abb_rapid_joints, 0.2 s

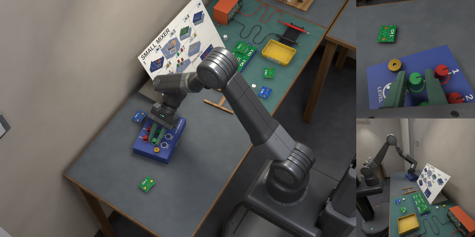R joints 3 53 78 56 66 57, 582 108 72, 1 75 -66, 100 -2 -1, 27. Torso joints 450. Base. Camera -75 752 1652, 34 -41 -85, -83 -56 -6
MoveAbsJ [2.6,52.6,77.6,55.6,65.8,57.2], vmax, fine, tool0;
g_MoveTo 26.7;
Set_torso [449.9];
Set_base [0.0,0.0,0.0];

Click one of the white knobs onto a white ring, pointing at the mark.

MoveAbsJ [2.5,51.5,77.7,55.3,66.3,58.1], vmax, fine, tool0;
